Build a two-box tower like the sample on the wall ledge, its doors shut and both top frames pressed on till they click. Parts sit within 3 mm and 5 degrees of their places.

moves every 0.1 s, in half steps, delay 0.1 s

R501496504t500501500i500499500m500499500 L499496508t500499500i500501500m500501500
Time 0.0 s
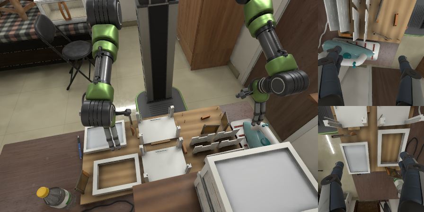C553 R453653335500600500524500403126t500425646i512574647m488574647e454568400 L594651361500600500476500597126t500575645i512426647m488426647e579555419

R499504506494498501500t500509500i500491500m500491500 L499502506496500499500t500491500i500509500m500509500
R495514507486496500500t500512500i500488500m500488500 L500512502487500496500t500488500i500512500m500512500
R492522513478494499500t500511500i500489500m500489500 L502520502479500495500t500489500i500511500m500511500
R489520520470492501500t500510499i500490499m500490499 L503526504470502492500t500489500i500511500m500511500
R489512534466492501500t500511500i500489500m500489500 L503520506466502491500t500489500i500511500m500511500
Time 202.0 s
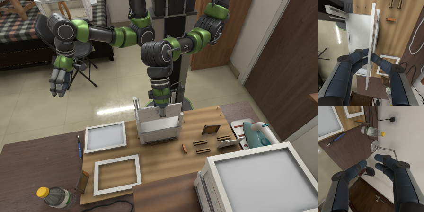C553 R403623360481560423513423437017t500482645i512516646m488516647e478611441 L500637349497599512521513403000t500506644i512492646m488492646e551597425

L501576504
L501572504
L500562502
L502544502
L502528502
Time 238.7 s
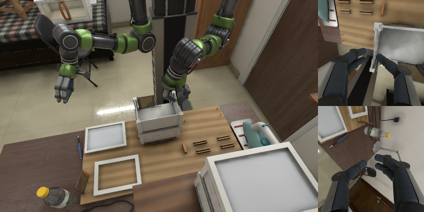C553 R403633360481560422513423437017t500482645i512516646m488516647e479618442 L520645370524597506405525480022t500520645i512481647m488481646e567614439

hold
hold
R503498504
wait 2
L505484479498500502500
L511472454499500506500
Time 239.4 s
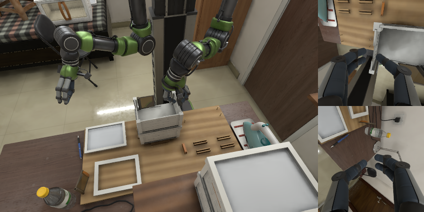C553 R403634360481560423513423437017t500482645i512516646m488516647e478622441 L520646370524597506405524480022t500520645i512481647m488481646e567618439

L522474422498500510500
L531492402496500513500
L534516392494500515500
L531538396496500515500
L521566412496500511500
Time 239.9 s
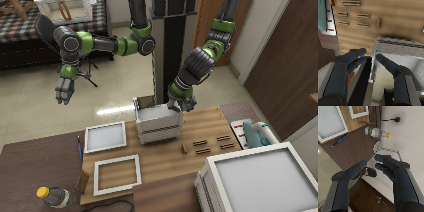C553 R403634360481560423513423437017t500482645i512516646m488516647e478622441 L524644353516599504404517479022t500520645i512481647m488481646e566614428

L512588431497500509500
L505606453
L501616469
L503622481
L506622489
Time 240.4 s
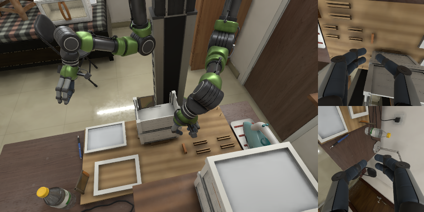C553 R403634360481560423513423437017t500482645i512516646m488516647e478622441 L526663337511599504403511479022t500520645i512481647m488481646e567611420

L512614496
L515602504498500498500
L513580508
L511556508498498498500
L509534507
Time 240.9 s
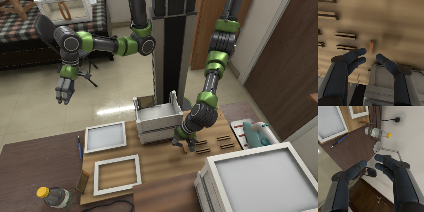C553 R403634360481560423513423437017t500482645i512516646m488516647e478622441 L528687336512599503403512479022t500520645i512481647m488481646e566609418

L507522505
hold
hold
hold
hold
hold
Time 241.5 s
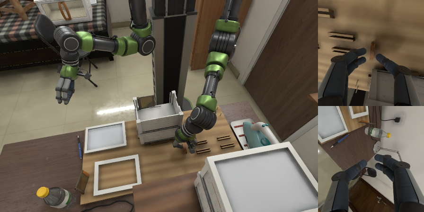C553 R403634360481560423513423437017t500482645i512516646m488516647e478622441 L530693337512599503403512478022t500520645i512481647m488481646e567609417

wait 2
L501516504
L501532504
L501538504
L501532504498502500500
L501520504
hold
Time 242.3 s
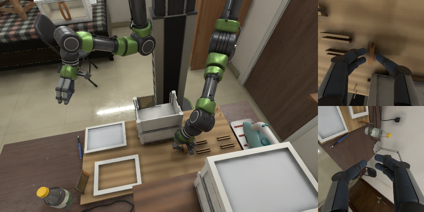C553 R403634360481560423513423437017t500482645i512516646m488516647e478622441 L529699337512599503403512479022t500520645i512481647m488481646e566608415

L502500502500500500500
Lt500496500i500505500m500504500
Li500506500m500505500
Lt500495500
Lt500495500i500506500m500505500
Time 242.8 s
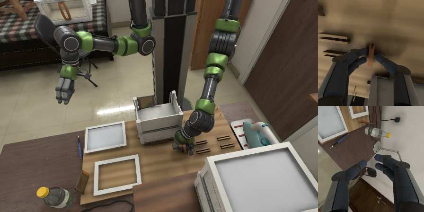C553 R403634360481560422513423437017t500482645i512516646m488516647e478622441 L529700337512599502403512479018t500519645i512483647m488483646e566607414

Lt500495500i500506500m500505500
Lt500495500i500506500m500505500
Lt500501500i500503499m500505500
Lt500487494i500511495m500510496
Lt500474485i500520489m500519490
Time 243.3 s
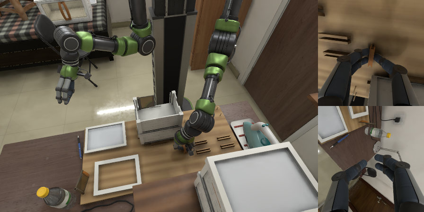C553 R403634360481560423513423437017t500482645i512516646m488516647e478622441 L529700337512599502403512479007t500514646i512490648m488489647e566607414

Lt500465476i500527484m500526484
L500498502t500467478m500525485
Lt500469480i500527485
hold
hold
hold
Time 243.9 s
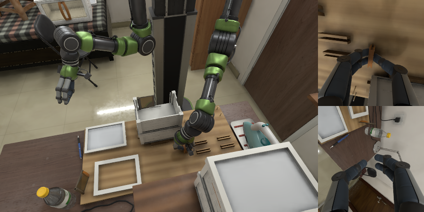C553 R403634360481560423513423437017t500482645i512516646m488516647e478622441 L529700337512599502403512479002t500510643i512491646m488491646e566607414

L498472498
L495442493500500502500
L490408487500502502500
L490388485501502504500
L492376489
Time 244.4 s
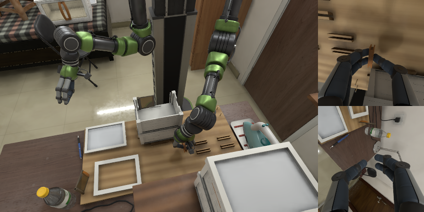C553 R403634360481560423513423437017t500482645i512516646m488516647e478622441 L528689335511599502403511480002t500510643i512491646m488491646e566609416

L495370493
L500368500
L502370510500500498500
L493376521499500496500
L476382530499498494500
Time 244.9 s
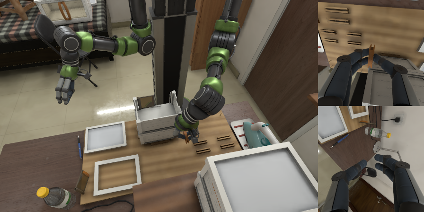C553 R403634360481560423513423437017t500482645i512516646m488516647e478622441 L527660334510599502403510480002t500510643i512491646m488491646e567610418

L445404535497498492500
L415426537495498493500
L393448541493500493500
L385460542493500495500
L384466546493500497500
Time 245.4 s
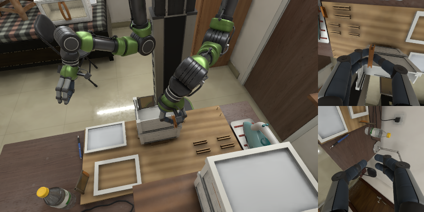C553 R403634360481560423513423437017t500482645i512516646m488516647e478622441 L511642342516599498403515479002t500510643i512491646m488491646e560609420

L387468552492500499500
L387468556492500501500
L390470559490500502500
L394484563492500503500
L404502561492502503500
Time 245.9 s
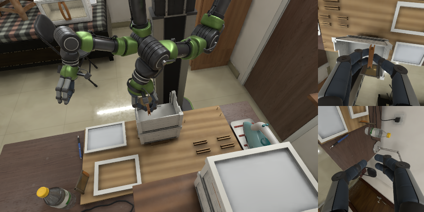C553 R403634360481560423513423437017t500482645i512516646m488516647e478622441 L486636353517598492404514478002t500510643i512491646m488491646e548606422

L430524547494502503500t500470482i500528484m500526485
L460540530
L484540515498500502500
L497528507
hold
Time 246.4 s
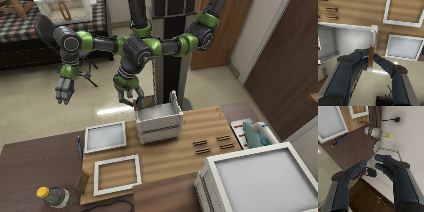C553 R403634360481560423513423437017t500482645i512516646m488516647e478622441 L473642360515598489403513478002t500510644i512491646m488491646e543606427

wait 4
L502500502
hold
hold
hold
L502506502498498498500
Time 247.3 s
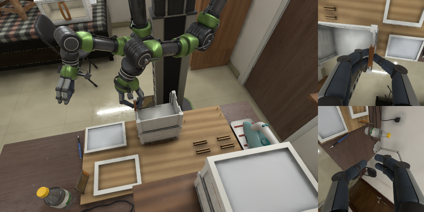C553 R403634360481560423513423437017t500482645i512516646m488516647e478622441 L473643360515598489403512478002t500510644i512491646m488491646e544607427

L504512501498496498500
L504516501498496498500
L504516501
L502514502
L500510502
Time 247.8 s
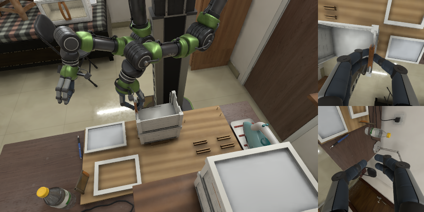C553 R403634360481560423513423437017t500482645i512516646m488516647e478622441 L474646360516598488404513476002t500510644i512491646m488491646e544607428

L501506504
L501504506502500500500
L501502506504500501500
L501502504506500501500
L502502502509500503500
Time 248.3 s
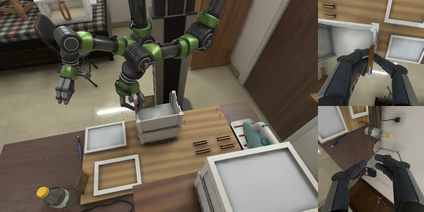C553 R403634360481560423513423437017t500482645i512516646m488516647e478622441 L474648361516598490404513476002t500510644i512491646m488491646e544607428

L502504500510500502500
L504506497513500504500
L502508498513500504500
L502512500512500502500
L502512500508500501500
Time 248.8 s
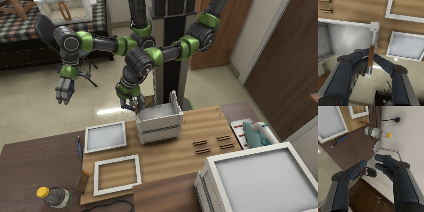C553 R403634360481560423513423437017t500482645i512516646m488516647e478622441 L474649360514599499404513477002t500510644i512491646m488491646e544606425

L502512502
L502508502
Lt500471483m500527484
hold
hold
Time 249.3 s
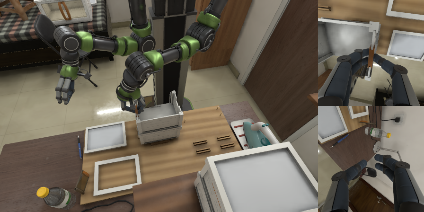C553 R403634360481560423513423437017t500482645i512516646m488516647e478622441 L474652360514599501404514477002t500510644i512492646m488491646e544605424

Lt500477488i500522489m500521489
Lt500492497i500508497m500507497
Lt500501500i500499500m500499500
Lt500502500i500498500m500498500
Lt500503500i500497500m500497500
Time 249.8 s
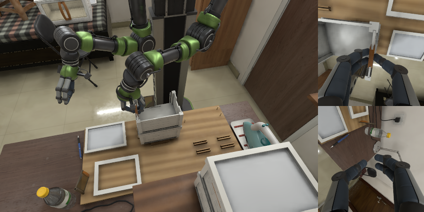C553 R403634360481560423513423437017t500482645i512516646m488516647e478622441 L474652360514599501404514477006t500513644i512490647m488490646e544605424

hold
hold
Li500496500m500498500
L502496502t500503501i500494500m500495501
L502474502t500504501i500494500m500494501
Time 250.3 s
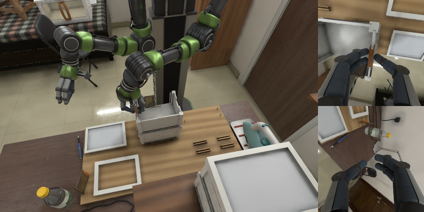C553 R403634360481560423513423437017t500482645i512516646m488516647e478622441 L474652360514599501404514477011t500515644i512486647m488487646e544605424

L504448499t500504501
L522430484m500497500
L547432466t500502500
L575460446498498498500
L593494435
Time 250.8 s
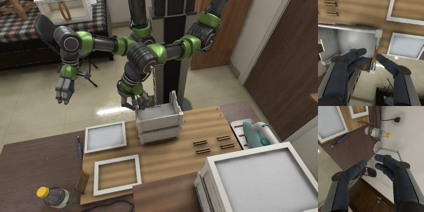C553 R403634360481560422513423437017t500482645i512516646m488516647e478622441 L479641356513599501404513477021t500520645i512481647m488481647e544604422

L605520431495498497500
L609530435495498497500
L612534438495498497500
L613534444
L615534448496498499500
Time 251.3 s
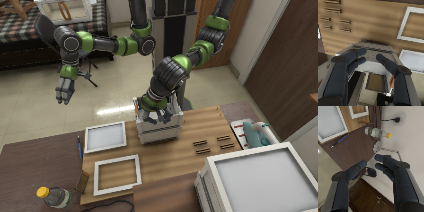C553 R404634360481560423513423437017t500482645i512516646m488516647e478622441 L502645341515599499404515475022t500520645i512481647m488481647e553606418

L618534451496496499500
L621534457
L621534461496496499500
L622534467496498499500
L625534471495496497500
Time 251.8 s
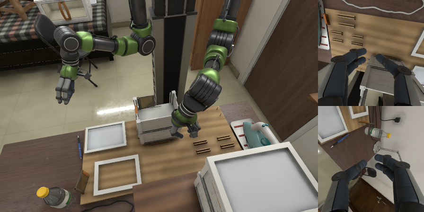C553 R404634360481560422513423437017t500482645i512516646m488516647e478622441 L528653330516599497405514473022t500520645i512481647m488481647e564609417

L626534475496496499500
L627534480496496499500
L627534486494498499500
L628534490494496499500
L627534497494496499500
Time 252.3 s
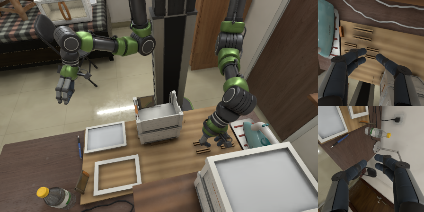C553 R403634360481560422513423437017t500482645i512516646m488516647e478622441 L556661325517598494406514470022t500520645i512481647m488481647e575611419

L628534503496496499500
L627534509494496499500
L627536513494496499500
L622546518494494501500
L612556517494496501500
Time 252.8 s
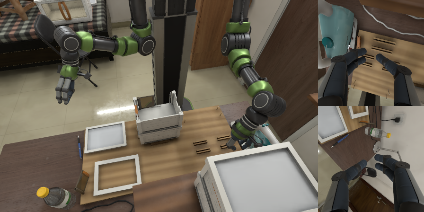C553 R404634360481560422513423437017t500482645i512516646m488516647e478622441 L584669326517598490407513466022t500520645i512481647m488481647e584614423

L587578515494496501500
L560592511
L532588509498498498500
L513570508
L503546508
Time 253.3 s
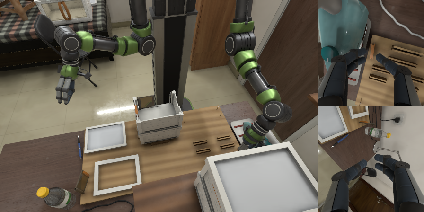C553 R404634360481560423513423437017t500482645i512516646m488516647e478622441 L600687328517598488408511464022t500520645i512481647m488481647e590614425

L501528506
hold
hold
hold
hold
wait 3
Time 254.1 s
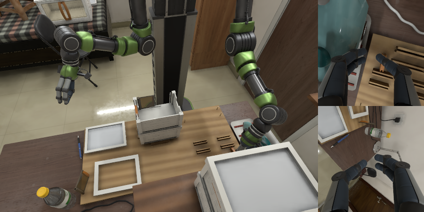C553 R404634360481560423513423437017t500482645i512516646m488516647e478622441 L600692329517598488408512464022t500520645i512481647m488481647e590614424

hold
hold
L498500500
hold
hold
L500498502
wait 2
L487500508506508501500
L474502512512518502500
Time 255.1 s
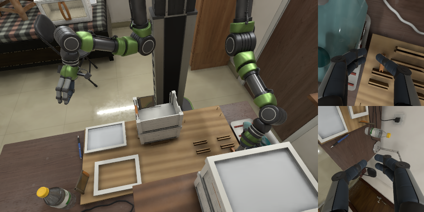C553 R404634360481560423513423437017t500482645i512516646m488516647e478622441 L600692329517598488408512464022t500520645i512481647m488481647e590614424

L460500518519526503500
L457500521521528505500
L463498522519526505500
L470498517515520504500
L482498513510514502500
